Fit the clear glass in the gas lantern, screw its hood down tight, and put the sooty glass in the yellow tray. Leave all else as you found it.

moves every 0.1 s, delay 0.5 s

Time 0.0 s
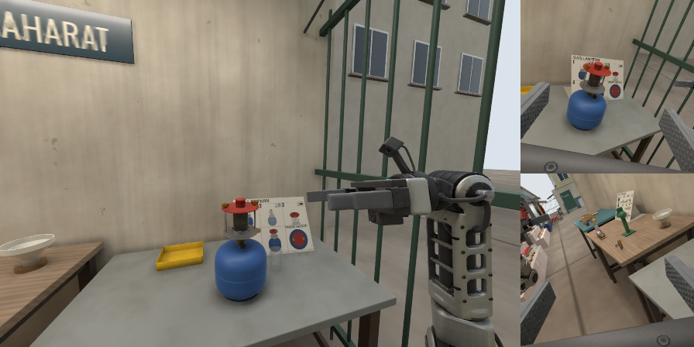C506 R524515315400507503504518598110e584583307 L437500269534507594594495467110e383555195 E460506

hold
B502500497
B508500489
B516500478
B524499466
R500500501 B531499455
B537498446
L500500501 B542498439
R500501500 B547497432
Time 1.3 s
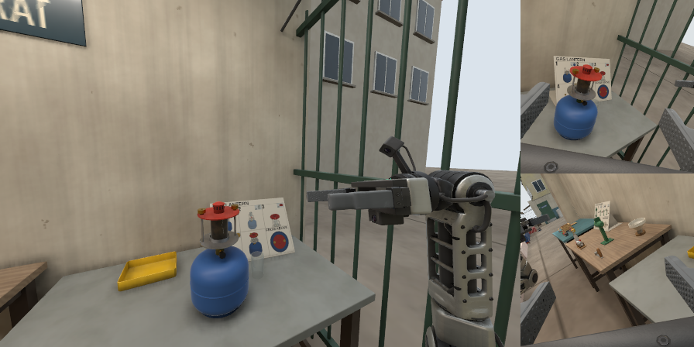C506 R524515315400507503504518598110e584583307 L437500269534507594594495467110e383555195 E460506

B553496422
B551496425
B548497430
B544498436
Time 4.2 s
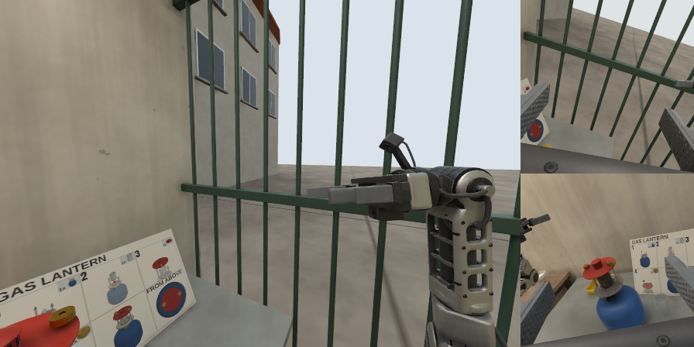C506 R524513314400507503504518598110e585580308 L437498269534507594594495467110e383553196 E460506

R500480500e499481500 L500480500e500480499
R500480500e499480500 L500479500e500480500
R500481500e499481499 L500481500e500480500
R500484500e498484498 L500484500e500483498
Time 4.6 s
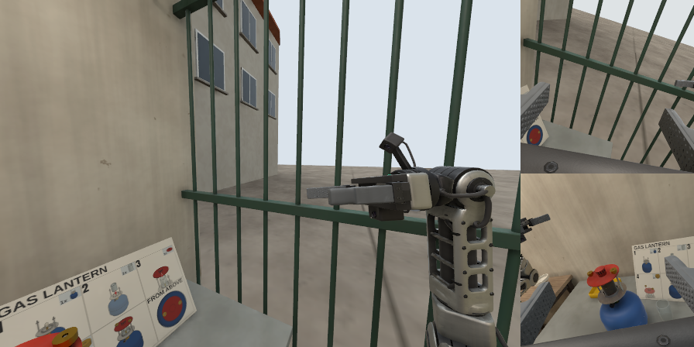C506 R524513314400507503504518598110e585581308 L437498269534507594594495467110e383554196 E460506

R500489500e497489498 L500489500e501489497
hold
hold
R500500500
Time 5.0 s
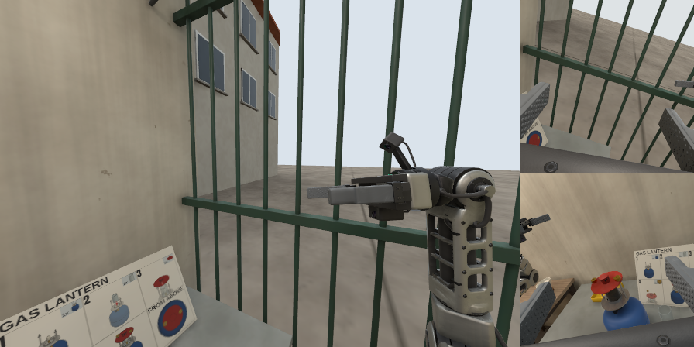C506 R524513315400507503504518598110e584581308 L437498269534507594594495467110e383554196 E460506

hold
hold
E503502
E519513
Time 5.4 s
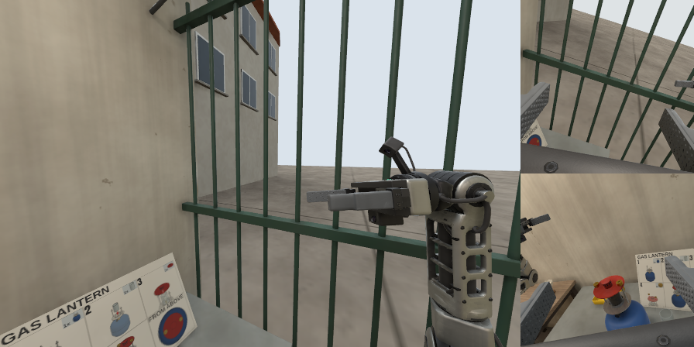C506 R524515315400507503504518598110e583584307 L437501269534507594594495467110e383556195 E460506

E547533
E582557
E612577
E632591
E638595
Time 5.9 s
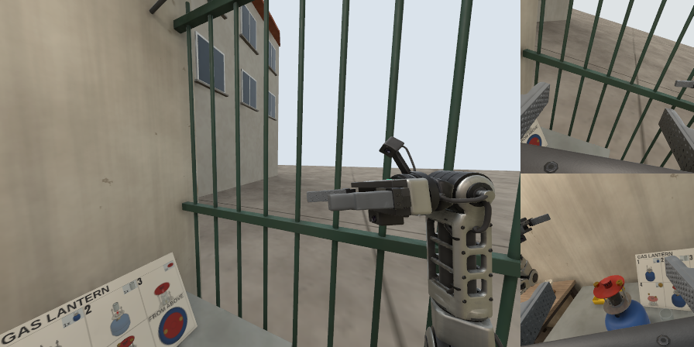C507 R524515314400507503504518598110e584583307 L437500269534507594594495466110e383555196 E461506

E629590
E607574
E574551
hold
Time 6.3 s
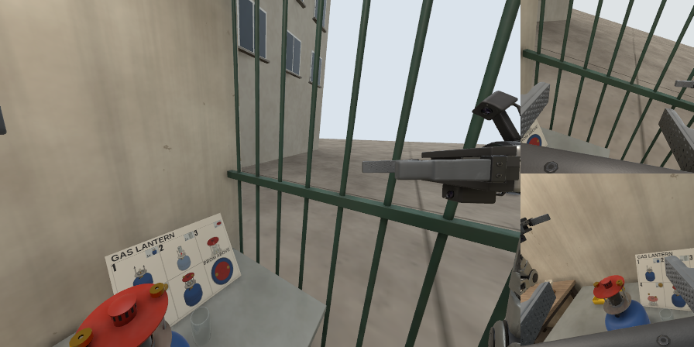C518 R549510304405507531531518593110e604578281 L453495285559507581581495441110e380550230 E477517

hold
hold
hold
hold
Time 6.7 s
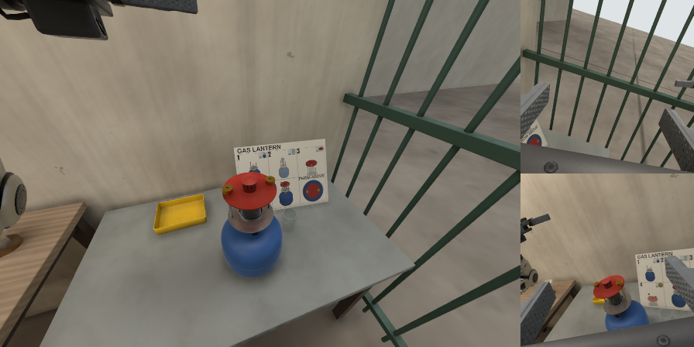C542 R587499266440507579579518559110e619567215 L497484306594507533533495406110e406539301 E511541

hold
hold
R494504508494501503490
R486508517488501506469
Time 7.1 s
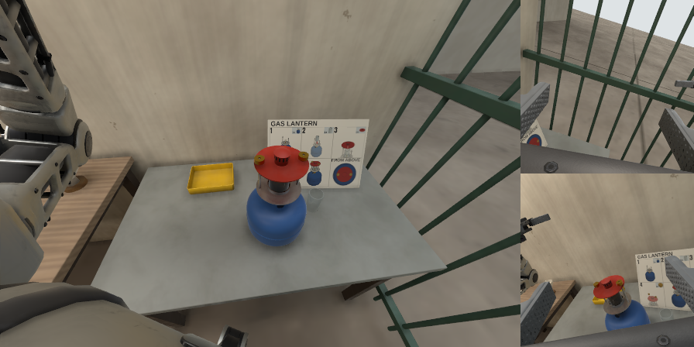C545 R591497259447507585584518551110e617565205 L505482306597507524524495403110e414537311 E517545

R478513527480503509500
R472516534474505512475
R467519540471507514500
R467519539472508514500
R479513525482506509500e510458496
R493505508493503503500e504489506
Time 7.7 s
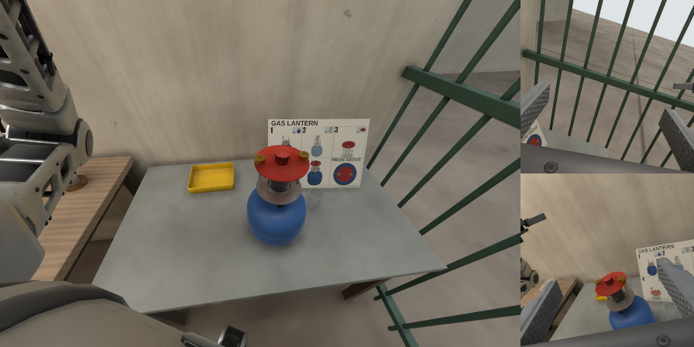C545 R587500264448514584583529547079e619561202 L505482306597507524524495403110e414537311 E517545

Re501506513
Re501511515
Re500510517
Re500512518
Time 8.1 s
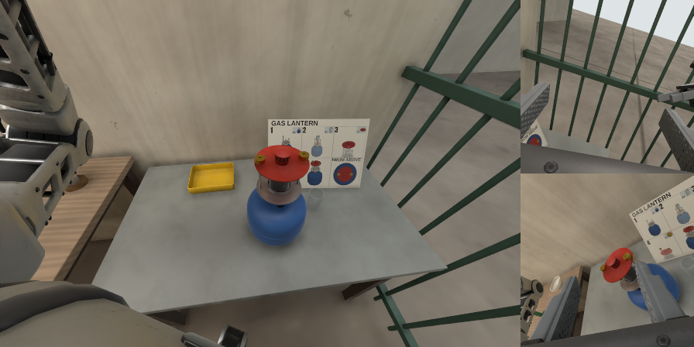C545 R575506278451536579579556524055e625544196 L505482307597507524524495403110e414537311 E517545

Re499513521
Re498512524
Re497512527
R500500501e496513528
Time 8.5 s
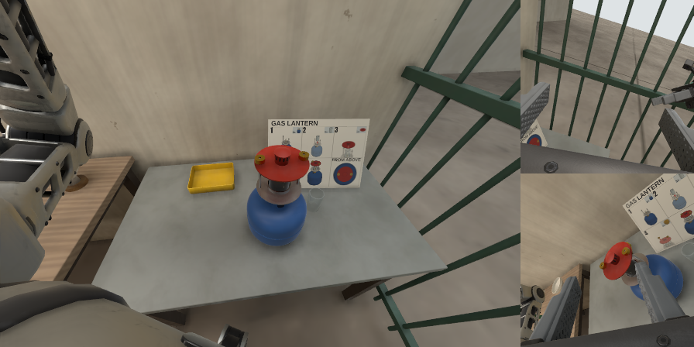C545 R573508280452539578578560518055e626542201 L505482306597507524524495403110e414537311 E517545

Re495513529
R500500500500500500489e493511531
R493504508494503503500e498498522
R482511522484507507500e504480518
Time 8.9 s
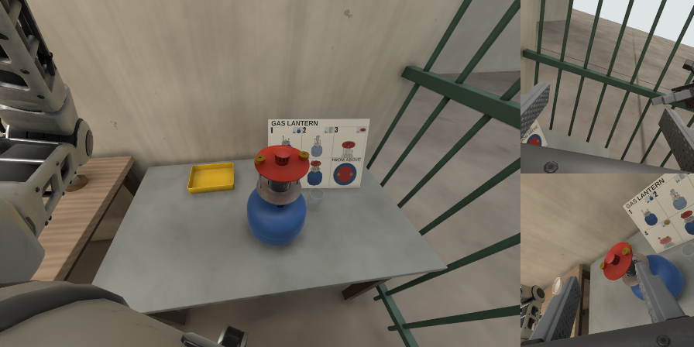C545 R573508280452539578578560518055e626548210 L505482306597507524524495403110e414537311 E517545

R475517530478510509500e506469519
R473519533476513510500e502469529
R473520533475515510500e494476542
R473522533474517510500
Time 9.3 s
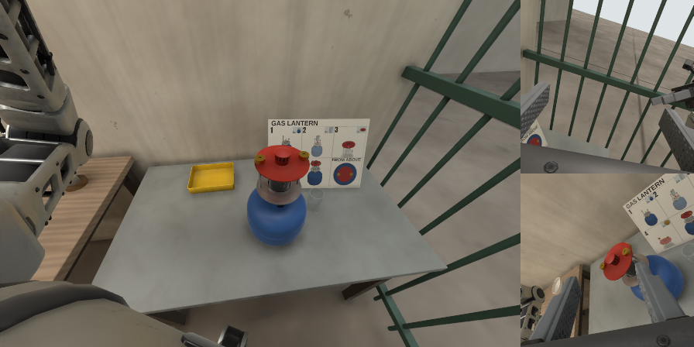C545 R573508281451539578578561518044e624552224 L505482307597507524524495403110e414537311 E517545

R473524533473519509500
R473525532473522508500
R473525531473524507500e476479541
R474526530474526506500e478475533
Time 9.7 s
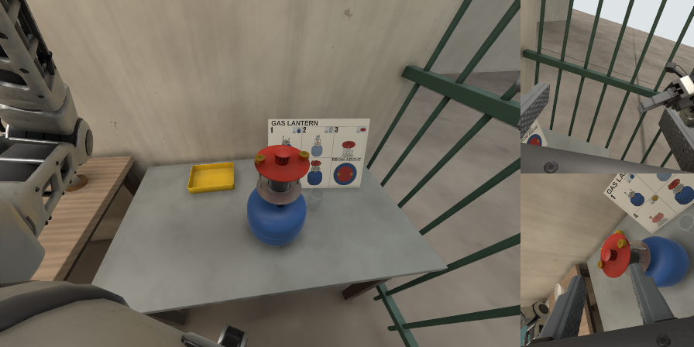C545 R564514292456555571571570489044e625542232 L505482306597507524524495403110e414537311 E517545

R475527530475527505500e476475531
R475528531477528503500e471477530
R475527531478529501500e465480531
R474527530478529499500e460480530
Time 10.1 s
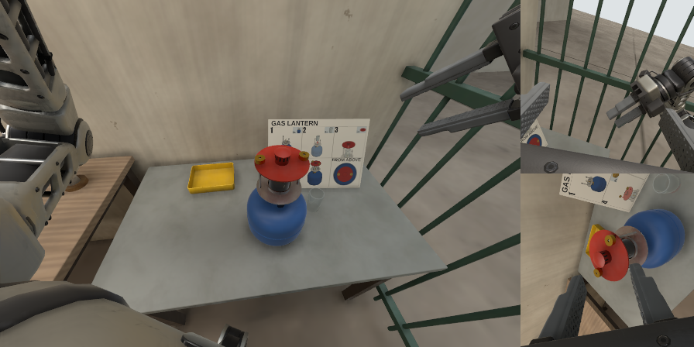C545 R551525308467577554548563439044e614532258 L505482307597507524524495403110e414537311 E517545

R475527529479530498500e453484530
R479526525482530496500e455486524
R485527517484528495500e462490517
R492523509488522496500e473494511
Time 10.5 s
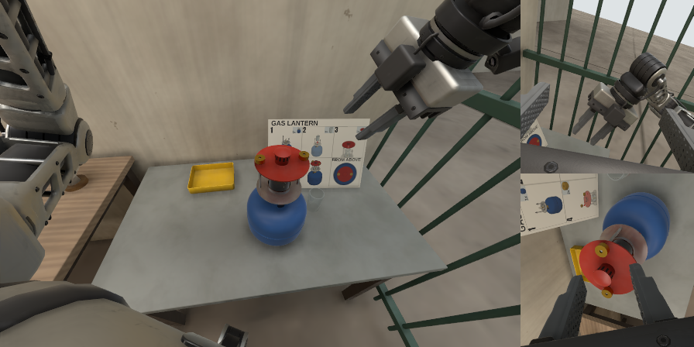C545 R540537321480592534514537408044e602522271 L505483307597507524524495403110e413538311 E517545

R497518503492516497500e485495505
R499511500496509498500e493496502
R499505500e497497501
R500501500500501500500
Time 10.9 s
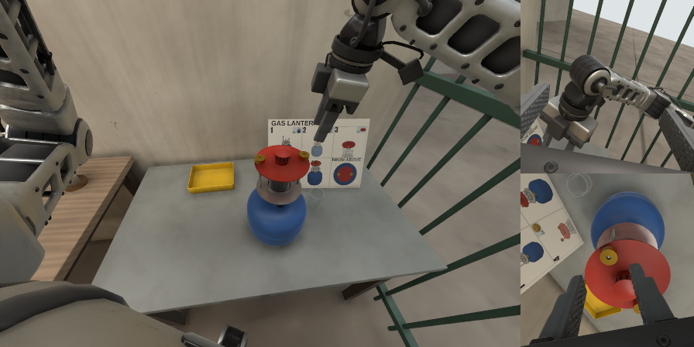C545 R532547331493599513478511403044e587517280 L505482307597507524524495403110e414537311 E517545

R500500500
R500500500500500500494
R499505500
R499512499
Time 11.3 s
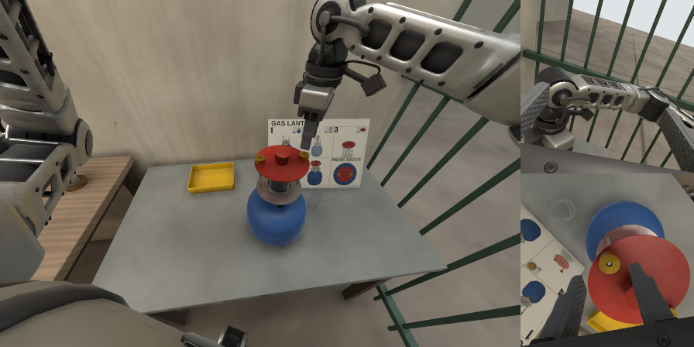C545 R529555333500600500454500411044e579514283 L505482306597507524524495403110e414537311 E517545

R499518499
R500520499
R500519500
R500515500
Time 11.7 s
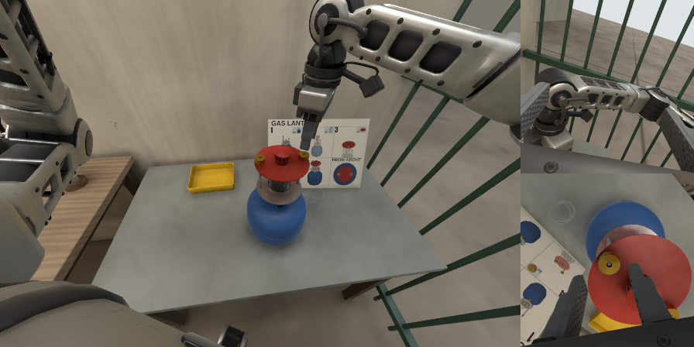C545 R529555333500600500454500411038e579514283 L505482307597507524524495403110e414537311 E517545

R500510500
R500505500499500500480
R500501500499484500500
R500500500500461500500
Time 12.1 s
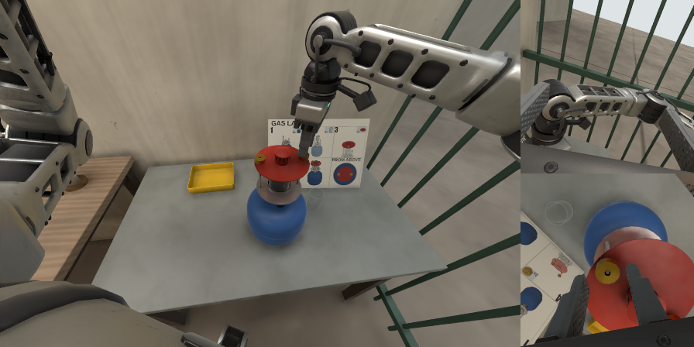C545 R529562333500600500454500411038e580517283 L505482306597507524524495403110e414537311 E517545

R500500500500445500500
R500500500500440500500
R500500500500440500492
R500500500500440500500
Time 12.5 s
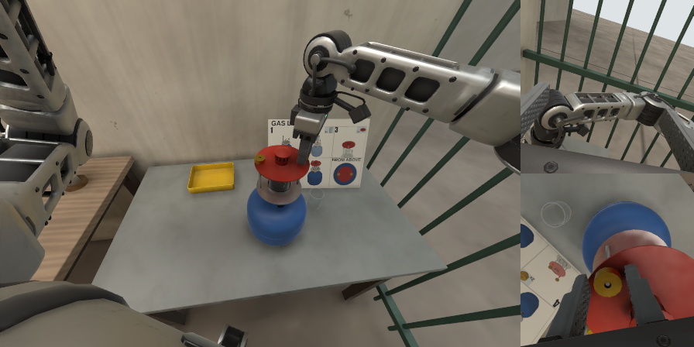C545 R529566333500600500454500411025e580520283 L505482306597507524524495403110e414537311 E517545

R500500500500440500500
R500500500500440500500
R500500499500440500500
R500500499499439500500
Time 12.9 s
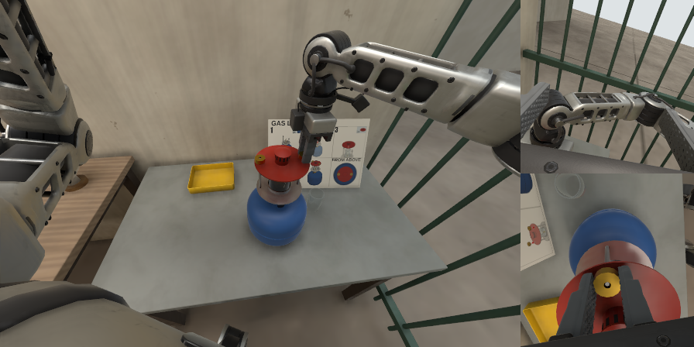C545 R529566333500600500523500403024e580520283 L505482306597507524524495403110e414537311 E517545

R500500499499439500500
R500500499500440500500
R500500499500440500500
R501500499499440500500
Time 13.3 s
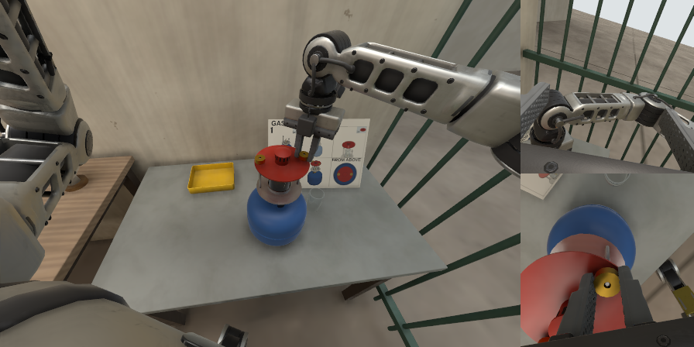C545 R529566333500600500590500456023e580520283 L505482306597507524524495403110e414537311 E517545

R501500500499440500500
R501500500500440500500
R501500500500440500500
R501500500500440500500
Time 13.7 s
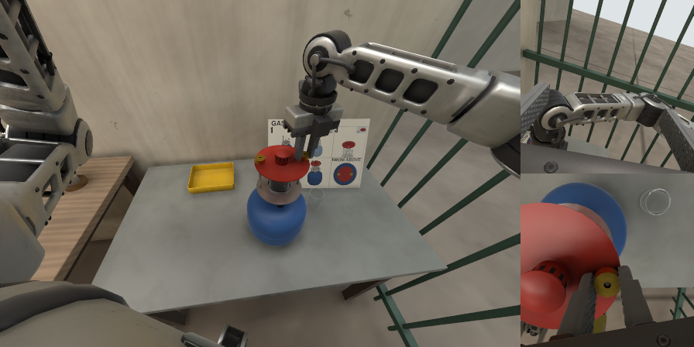C545 R529566333500600501590500543023e581520283 L505482307597507524524495403110e414537311 E517545

R501500500500440500500
R501500500500440500500
R501500500500439500500
R501500500500439500500
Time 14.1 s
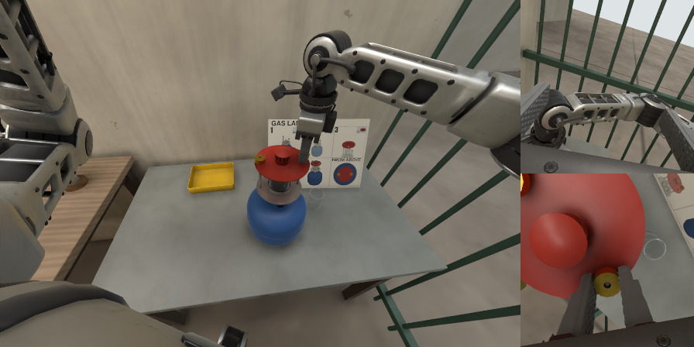C545 R529566333500600501513500599023e581521283 L505482306597507524524495403110e414537311 E517545

R501500500500440500500
R501500500500440500500
R500500500500440500500
R500500500500440500500
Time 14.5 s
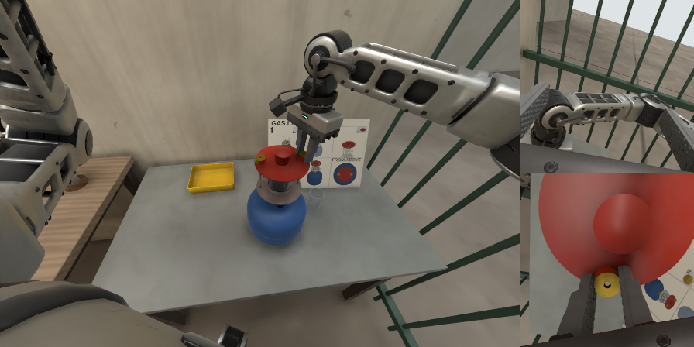C545 R529566333499600500439500580023e581521283 L505482306597507524524495403110e414537311 E517545

R500500500500455500500
R500500500500479500500
hold
hold
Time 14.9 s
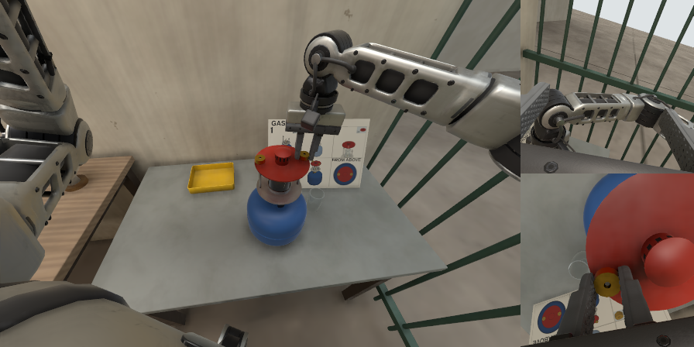C545 R529566333500600500400500491023e581521283 L505482306597507524524495403110e414537311 E517545

R500500500500525500510
R500500500500550500509
R500500500500559500500
R500500500500560500500
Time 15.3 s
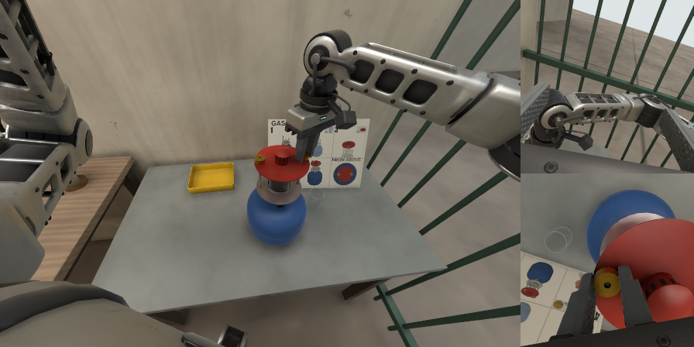C545 R529566333500600500418500443023e580521283 L505482306597507524524495403110e414537311 E517545

R500500500500560500500
R500500500500560500500
R500500500500560500500
R500500500500561500500
